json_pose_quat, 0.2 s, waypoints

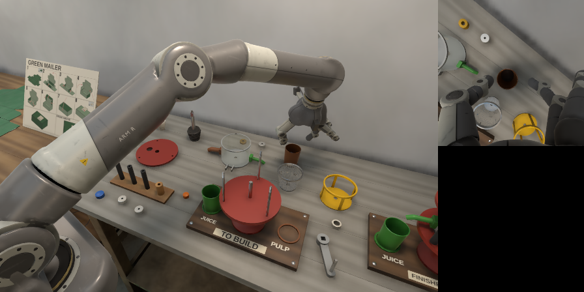R 828 -139 116, 21 21 -96, 75 -66 3, 71, tips 0 -48 176, 30 124 157, 0 46 178, -30 125 157. Base. Camera 98 -404 658, 60 51 -61, 63 -77 -3
{"arm": {"position": [0.828, -0.139, 0.116], "rotation": [0.050, -0.899, -0.411, -0.141], "gripper": 0.071, "thumb": [0.000, -0.048, 0.176], "index": [0.030, 0.124, 0.157], "middle": [0.000, 0.046, 0.178], "ring": [-0.030, 0.125, 0.157]}, "base": [0.000, 0.000, 0.000]}

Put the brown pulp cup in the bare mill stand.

{"arm": {"position": [0.829, -0.139, 0.114], "rotation": [0.049, -0.899, -0.411, -0.142], "gripper": 0.072, "thumb": [0.000, -0.049, 0.176], "index": [0.030, 0.124, 0.158], "middle": [0.000, 0.045, 0.178], "ring": [-0.030, 0.124, 0.157]}}
